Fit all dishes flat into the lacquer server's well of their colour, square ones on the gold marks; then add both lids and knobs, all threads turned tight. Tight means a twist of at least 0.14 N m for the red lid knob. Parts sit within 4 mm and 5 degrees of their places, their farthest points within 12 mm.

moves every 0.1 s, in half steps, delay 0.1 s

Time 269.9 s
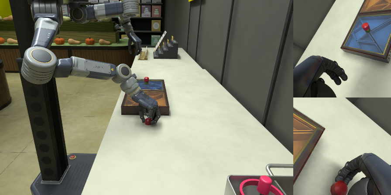C521 R500606457500600500599500483022t515526624i524563626m506565625r491540558l479539553e412537415 L474561627493600505420492559039t515480624i524427625m506426625r490460566l478461559e474488574

R498474500
R498452502500498500500r500501499l500501499
R499432508500496500500
R497422525500486500500e520454481
R494418547500472500500r500502499l500501499e527444480
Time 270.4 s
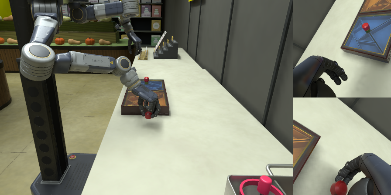C521 R500597458500600500599500485022t515527624i524563626m506565625r490541557l478541551e413532413 L474561627493600505420492559039t515480624i524427625m506426625r490460566l478461559e474488574

R493426566500460500500e535446487
R491444580500452500500e542450494
R490460586500448500500
R490470588500446500500
R490478588502444500500
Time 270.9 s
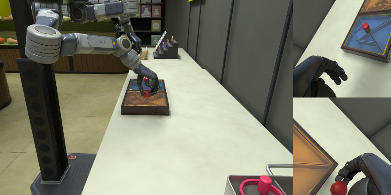C521 R499579476500600499597500524022t515527624i524563626m506565625r490543556l478542551e422518410 L474561627493600505420492559039t515480624i524427625m506426625r490460566l478461559e474488574

R490482588502444500500e560466522
R491484582500450500500e560470526
R492486572500456500500e552480527
R494490557502466500500e540488523
R494492541502476500500
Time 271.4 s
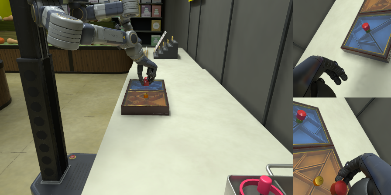C521 R497574499500600499574500567022t515527624i524563626m506565625r490543556l478542551e437510415 L474561627493600505420492559039t515480624i524427625m506426625r490460566l478461559e474488574

R495494525500484500500
hold
hold
R498500498502500500500
hold
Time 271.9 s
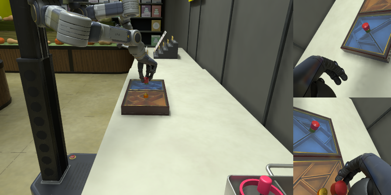C521 R496573505500600500564500576022t515527624i524563626m506565625r490543556l478542551e442509418 L474561627493600505420492559039t515480624i524427625m506426625r490460566l478461559e474488574

hold
R498496500 L498496500
R498486500e504486501 L498488500e500488500
R498474500e504474501 L498474500e500476500
R496464501e502468502 L498464500e500468498
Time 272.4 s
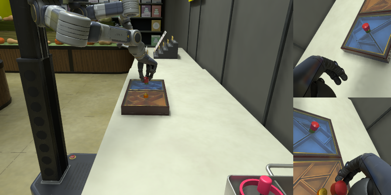C521 R496572505500600500564500577022t515527624i524563626m506565625r490543556l478542551e441508418 L474560627493600505420492559039t515480624i524427625m506426625r490460566l478461559e474487574

R496456501e502464502 L496458501e500464498
R498458500e502466502 L496460501e500466498
R498466500e502470502 L498466500e500470498
R498472500e503472504 L498472500e500472498
R498470500e503472504 L498470500e500472500
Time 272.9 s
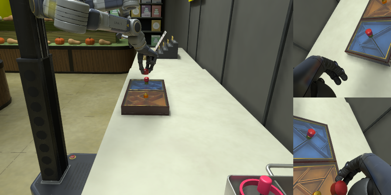C521 R496562505500600500564500577022t515527624i524563626m506565625r490543556l478542551e441499418 L474549627493600505420492559039t515480624i524427625m506426625r490460566l478461559e473478574

R498468500e503470504 L498468500e500470500
R498466500e502468502 L498466500e500468498
R498468500e502470502 L498470500e500470498
R498470500e502472502 L498472500e500472500
R498472500e503474504 L498472500e500472500
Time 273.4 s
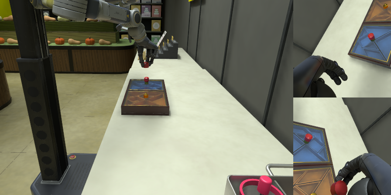C521 R496553505500600500564500577022t515527624i524563626m506565625r490543556l478542551e442490418 L474541627493600505420492559039t515480624i524427625m506426625r490460566l478461559e473469574

R498470500e502472502 L498470500e502472500
R496464501e502466502 L496464501e502468500
R496462501e502462502 L496462501e500462498
R498466500e502468502 L498466500e500466498
R498466500e502470502 L498468498e500468498
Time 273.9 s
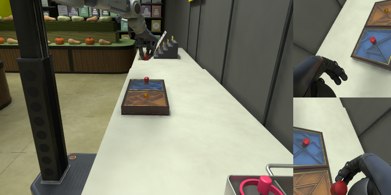C521 R496544505500600500564500577022t515527624i524563626m506565625r490543556l478542551e441481418 L474532627493600505420492559039t515480624i524427625m506426625r490460566l478461559e474460574

R498468500e502470502 L498468498e500468498
R498468500e502470502 L498468500e500470500
R498468500e502470502 L498468500e500470500
R496470501e503470504 L496470501e500472500
R496480501e503474504 L496480501e502474502
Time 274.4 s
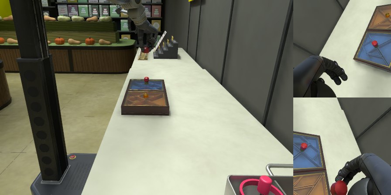C521 R497535505500600500564500577022t515527624i524563626m506565625r490543556l478542551e441472418 L474523627493600505420492559039t515480624i524427625m506426625r490460566l478461559e473451574

hold
hold
hold
hold
hold
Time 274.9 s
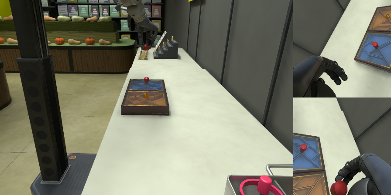C521 R496533505500600500564500577022t515527624i524563626m506565625r490543556l478542551e441469418 L474521627493600505420492559039t515480624i524427625m506426625r490460566l478461559e474448574

R498514502
R499534504
R499554504498498500500 L498498500
R498570502
R498590500e500548516
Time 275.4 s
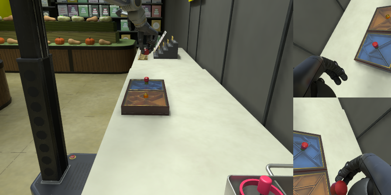C521 R497540506500600500564500577022t515527624i524563626m506565625r490543556l478542551e442473419 L474520627493600505420492559039t515480624i524427625m506426625r490460566l478461559e474448574

R498604500e499554520
R498608500e497558525
R498606500e498556527
R498596500e498548527
R498582500e500540526
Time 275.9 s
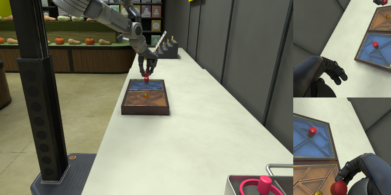C521 R497569506499600500564501577022t515527624i524563626m506565625r490543556l478542551e441488425 L474521627493600505420492559039t515480624i524427625m506426625r490460566l478461559e474448574

R498560498e501528522
R498540500e502518516
R496520501e503508510
Re503502504
R498498500
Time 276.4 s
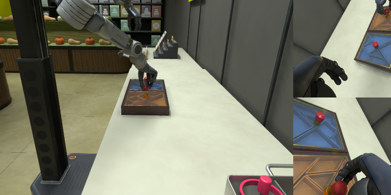C521 R497584506500600499564501577022t515527624i524563626m506565625r490543556l478542551e441495430 L474521627493600505420492559039t515480624i524427625m506426625r490460566l478461559e474448574

hold
hold
R498504502498500500500
R499510504498500502500
R499512504498500502500
R500510502498500502500
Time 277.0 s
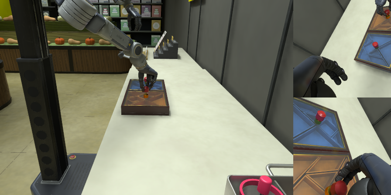C521 R497586506498600499564502577022t515527624i524563626m506565625r490543556l478542551e442496431 L474520627493600505420492559039t515480624i524427625m506426625r490460566l478461559e474448574

R500508500
R498508500
R496508501
R498506500
R498504500
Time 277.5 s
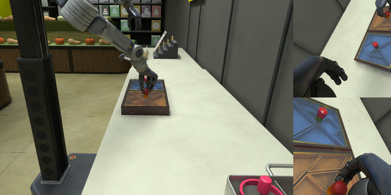C521 R497589507498600498564503577022t515527624i524563626m506565625r490543556l478542551e443497433 L474520627493600505420492559039t515480624i524427625m506426625r490460566l478461559e474448574

R498502500
hold
hold
R496502501500518500500
R496502501500538500500
R498502500500546500500
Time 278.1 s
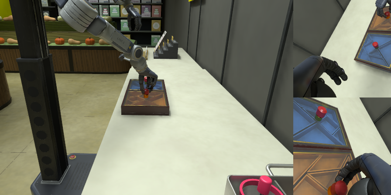C521 R497589507498600498568503574022t515526624i524563626m506564625r490543556l478542551e441499433 L474520627493600505420492559039t515480624i524427625m506426625r490460566l478461559e474448574

R498502500500558500500
R498502500500574500500e412592561
R500502500500584500500
R500500500498596500500e443566599
R498500498498602498500e479542594
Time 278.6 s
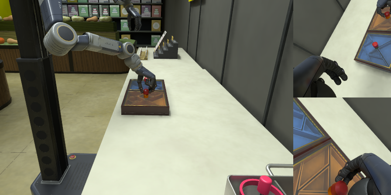C521 R497589507497600501598503522022t514526624i524562626m506564625r490543556l478542551e419522445 L474520627493600505420492559039t515480624i524427625m506426625r490460566l478461559e474448574

R498502498498594498500
R498502498500574498500t504519495
R498500498500540498500
R498500498500514498500
hold
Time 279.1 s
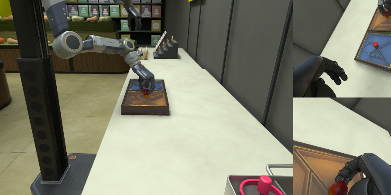C521 R497589507498600502588503452022t514526624i524563626m506564625r490543556l478542551e420527462 L474521628493600505420492559039t515480624i524427625m506426625r490460566l478461559e474448574

hold
Rt502513497i499493498m500495499 L516508484500492500500i500501500
Rt501504499i500498499m500499499 L536520467502484502500t501495500i499503500m500502500
Rt500499500i500501500m500501500 L551532446503476504500t500498500i500501500m500501500
R498498498t500498500i500502500m500502500 L563542433503468504500t501495500i500503500m500502500e477504410
